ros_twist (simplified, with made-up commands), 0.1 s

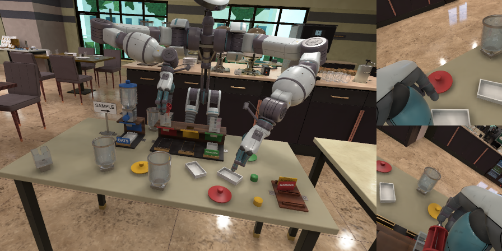R 588 -137 977, 1 0 -100, 100 -7 1, 73, tips 22 11 154, 30 110 154, 6 100 154. L 798 225 850, -19 -29 -94, -97 22 12, 49, tips 22 -11 153, 21 -105 155, 9 -54 93. Base. Camera 1546 116 1316, -91 -13 -41, -16 98 6

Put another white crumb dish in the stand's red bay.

right_twist: {linear: {x: 0.000, y: 0.000, z: 0.000}, angular: {x: 0.00, y: 0.00, z: 0.00}}
right_gripper: {position: 0.058}
right_thumb: {thumb_x: 0.000, thumb_y: 0.000, thumb_z: 0.000}
right_index: {index_x: 0.000, index_y: 0.000, index_z: 0.000}
right_middle: {middle_x: 0.000, middle_y: 0.000, middle_z: 0.000}
left_twist: {linear: {x: 0.049, y: 0.041, z: -0.006}, angular: {x: -0.25, y: -0.18, z: -0.62}}
left_gripper: {position: 0.049}
left_thumb: {thumb_x: 0.000, thumb_y: 0.000, thumb_z: 0.000}
left_index: {index_x: 0.000, index_y: 0.000, index_z: 0.000}
left_middle: {middle_x: 0.000, middle_y: 0.000, middle_z: 0.000}
cmd_vel: {linear: {x: 0.000, y: 0.000}, angular: {z: 0.00}}
